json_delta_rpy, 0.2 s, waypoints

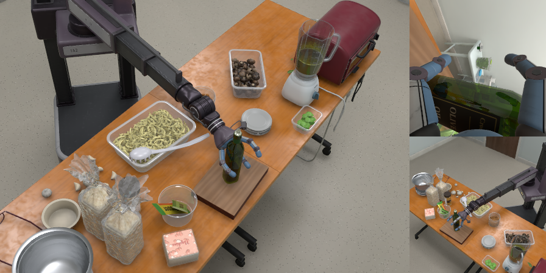R 930 470 913, 83 45 -33, 50 -34 80, 104, tips 0 -60 147, 53 30 147, -52 30 146. Camera 1854 31 2198, -63 19 -75, 22 97 6

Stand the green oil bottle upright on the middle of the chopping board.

{"arm": {"position": {"x": -4.0, "y": -1.6, "z": 10.5}, "rotation": {"roll": -0.1, "pitch": -0.8, "yaw": 0.0}, "grip": 0.73, "thumb": {"thumb_x": 0.0, "thumb_y": -0.9, "thumb_z": 0.2}, "index": {"index_x": 0.0, "index_y": 0.1, "index_z": -0.1}, "middle": {"middle_x": 0.3, "middle_y": 0.0, "middle_z": 0.0}}}
